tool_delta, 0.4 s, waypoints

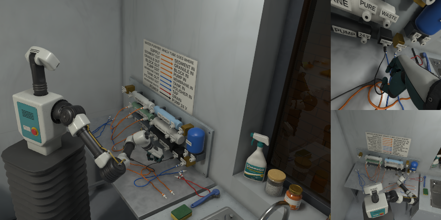R -16 1076 1491, -12 98 15, 98 9 15, 6, tips 17 32 106, 18 62 108, 7 43 74, -10 40 66, -21 39 60. Base. Camera 1970, 2 44 90, 100 -5 0

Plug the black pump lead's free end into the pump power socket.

R543452519516505446501t500500500i500500500m500500500r500500500l500500500 B500500500
